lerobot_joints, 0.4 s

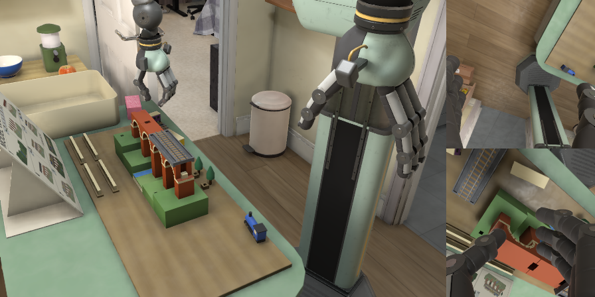R joints 94 94 -115 126 -73 -11 9, 304 -441 193, -1 3 -100, -36 93 3, 33, tips 0 -26 145, 23 25 146, 0 25 146, -23 25 146. L joints 133 32 -132 95 -72 34 -126, 562 252 444, 0 0 -100, 0 -100 0, 126, tips 0 76 145, 23 -74 147, 0 -74 147, -23 -74 147. Torso joints 887. Base. Camera 1055 432 729, -66 -54 -53, -65 76 2
{"right_j1.pos": 94.4, "right_j2.pos": 94.2, "right_j3.pos": -115.1, "right_j4.pos": 126.1, "right_j5.pos": -73.0, "right_j6.pos": -10.6, "right_j7.pos": 8.9, "right_grip.pos": 26, "right_thumb_x.pos": 0.0, "right_thumb_y.pos": -26.0, "right_thumb_z.pos": 144.6, "right_index_x.pos": 23.0, "right_index_y.pos": 25.5, "right_index_z.pos": 146.3, "right_middle_x.pos": 0.0, "right_middle_y.pos": 25.0, "right_middle_z.pos": 146.1, "right_ring_x.pos": -23.0, "right_ring_y.pos": 25.3, "right_ring_z.pos": 146.2, "left_j1.pos": 133.3, "left_j2.pos": 32.3, "left_j3.pos": -131.5, "left_j4.pos": 94.5, "left_j5.pos": -72.1, "left_j6.pos": 34.1, "left_j7.pos": -125.7, "left_grip.pos": 100, "left_thumb_x.pos": 0.0, "left_thumb_y.pos": 75.7, "left_thumb_z.pos": 144.9, "left_index_x.pos": 23.0, "left_index_y.pos": -74.1, "left_index_z.pos": 146.5, "left_middle_x.pos": 0.0, "left_middle_y.pos": -74.1, "left_middle_z.pos": 146.5, "left_ring_x.pos": -23.0, "left_ring_y.pos": -74.1, "left_ring_z.pos": 146.5, "t1.pos": 886.8, "forward.pos": 0.0, "left.pos": 0.0, "turn_left.pos": 0.0}

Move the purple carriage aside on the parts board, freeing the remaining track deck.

{"right_j1.pos": 96.1, "right_j2.pos": 106.8, "right_j3.pos": -120.2, "right_j4.pos": 117.5, "right_j5.pos": -68.7, "right_j6.pos": -10.5, "right_j7.pos": 4.5, "right_grip.pos": 28, "right_thumb_x.pos": 0.0, "right_thumb_y.pos": -26.9, "right_thumb_z.pos": 144.8, "right_index_x.pos": 23.0, "right_index_y.pos": 25.0, "right_index_z.pos": 146.6, "right_middle_x.pos": 0.0, "right_middle_y.pos": 25.9, "right_middle_z.pos": 146.1, "right_ring_x.pos": -23.0, "right_ring_y.pos": 25.9, "right_ring_z.pos": 146.2, "left_j1.pos": 133.3, "left_j2.pos": 32.2, "left_j3.pos": -131.6, "left_j4.pos": 94.3, "left_j5.pos": -72.2, "left_j6.pos": 34.2, "left_j7.pos": -125.8, "left_grip.pos": 100, "left_thumb_x.pos": 0.0, "left_thumb_y.pos": 75.8, "left_thumb_z.pos": 144.9, "left_index_x.pos": 23.0, "left_index_y.pos": -74.1, "left_index_z.pos": 146.5, "left_middle_x.pos": 0.0, "left_middle_y.pos": -74.1, "left_middle_z.pos": 146.5, "left_ring_x.pos": -23.0, "left_ring_y.pos": -74.1, "left_ring_z.pos": 146.5, "t1.pos": 886.1, "forward.pos": 0.2, "left.pos": -0.1, "turn_left.pos": 0.0}
